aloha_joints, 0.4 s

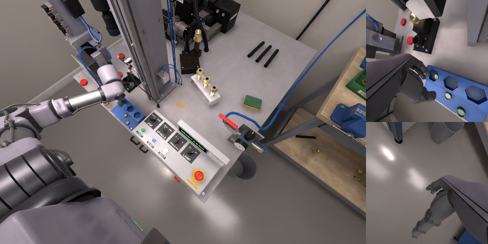R joints -29 11 63 0 -41 0, 8 -413 589, -67 -19 -71, 73 -5 -68, 96, tips 15 -12 123, 26 106 124, 5 106 125, -16 106 122, -40 102 103. L joints -22 62 110 39 -87 70, 300 553 926, -42 -18 -89, -49 -78 39, 42, tips 16 -18 125, 23 -75 126, 5 -76 125, -11 -40 66, -27 -38 60. Torso joints 547. Base. Head 40 68. Camera 204 36 1635, 29 24 -93, 64 -77 0
[-0.391, 1.076, 1.915, 0.681, -1.511, 1.230, 0.44, 0.016, -0.018, 0.125, 0.023, -0.075, 0.126, 0.005, -0.076, 0.125, -0.011, -0.040, 0.066, -0.027, -0.038, 0.060, -0.500, 0.198, 1.103, -0.008, -0.707, 0.007, 1.00, 0.015, -0.012, 0.123, 0.026, 0.106, 0.124, 0.005, 0.106, 0.125, -0.016, 0.106, 0.122, -0.040, 0.102, 0.103, 0.547, 0.000, 0.000, 0.000, 0.693, 1.190]

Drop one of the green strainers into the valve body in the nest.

[-0.454, 0.840, 2.063, 0.249, -1.724, 1.742, 0.44, 0.015, -0.018, 0.125, 0.023, -0.075, 0.126, 0.005, -0.076, 0.125, -0.011, -0.040, 0.066, -0.027, -0.038, 0.060, -0.500, 0.199, 1.103, -0.007, -0.707, 0.006, 1.00, 0.015, -0.012, 0.123, 0.026, 0.105, 0.124, 0.005, 0.106, 0.125, -0.016, 0.106, 0.122, -0.040, 0.102, 0.103, 0.547, 0.000, 0.000, 0.000, 0.690, 1.189]
